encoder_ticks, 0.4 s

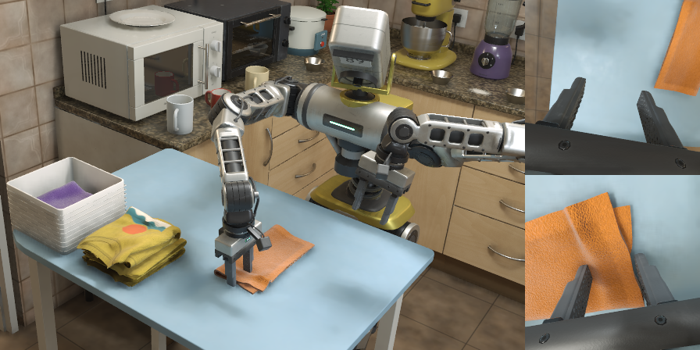R joints 100 -4 -120 50 -58 78 -45, 522 13 15, -10 0 -100, 99 3 -10, 49. L joints 146 64 -122 128 -62 82 60, 333 219 180, 11 -15 -98, 4 -99 15, 60. Torso joints 397. Base. Camera 1507 774 906, -72 -52 -46, -61 79 6
3185,1997,686,2616,1393,2938,1533,49,3705,2776,657,3501,1344,2976,2735,60,397,0,0,2048

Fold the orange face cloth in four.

3180,1999,687,2619,1398,2943,1533,42,3706,2776,658,3500,1345,2977,2734,60,396,0,0,2048
